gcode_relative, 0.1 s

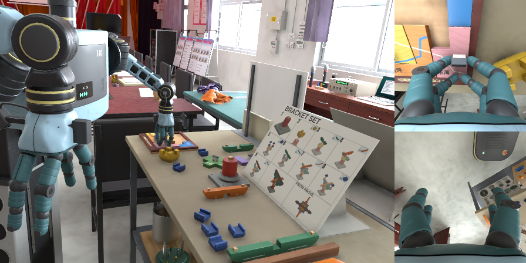R 268 -390 257, 0 0 -100, 0 100 0, 112, tips 19 -66 131, 19 66 131, -19 66 131, -19 -66 131. L 166 521 37, -4 1 -100, 55 -84 -2, 24, tips 19 19 131, 19 -21 131, -19 -10 128, -19 9 128. Base. Camera 535 -786 503, -16 94 -29, 98 19 6

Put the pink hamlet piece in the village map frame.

T2 G91 G1 X0.0 Y0.0 Z0.0 A0.0 B0.0 C0.0 S36.0
T2 M100 (thumb) 0.0 -1.9 0.0
T2 M100 (index) 0.0 -1.0 -0.3
T2 M100 (ring) 0.0 2.0 0.1
